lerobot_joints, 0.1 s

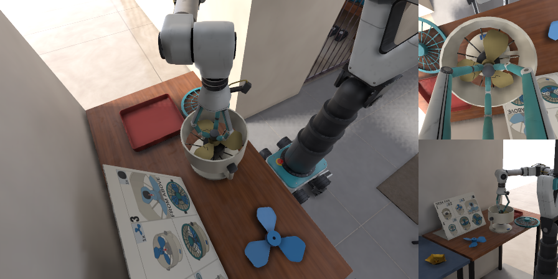R joints 85 42 -88 100 -96 89 -167, 501 -121 915, 1 0 -100, 71 70 1, 25, tips 0 -19 199, 17 10 199, -16 9 199. Torso joints 364. Camera 680 168 1414, -26 -47 -84, -86 51 -2
{"j1.pos": 85.2, "j2.pos": 42.0, "j3.pos": -87.6, "j4.pos": 99.9, "j5.pos": -95.7, "j6.pos": 88.6, "j7.pos": -166.7, "grip.pos": 14, "thumb_x.pos": 0.0, "thumb_y.pos": -19.1, "thumb_z.pos": 198.6, "index_x.pos": 16.9, "index_y.pos": 9.9, "index_z.pos": 198.9, "middle_x.pos": -15.8, "middle_y.pos": 8.5, "middle_z.pos": 198.6, "t1.pos": 364.0}

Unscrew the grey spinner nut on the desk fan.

{"j1.pos": 85.2, "j2.pos": 41.9, "j3.pos": -87.7, "j4.pos": 100.0, "j5.pos": -95.5, "j6.pos": 88.6, "j7.pos": -166.7, "grip.pos": 6, "thumb_x.pos": 0.5, "thumb_y.pos": -9.1, "thumb_z.pos": 195.4, "index_x.pos": 1.0, "index_y.pos": -3.3, "index_z.pos": 192.8, "middle_x.pos": -1.4, "middle_y.pos": 5.8, "middle_z.pos": 193.8, "t1.pos": 364.0}
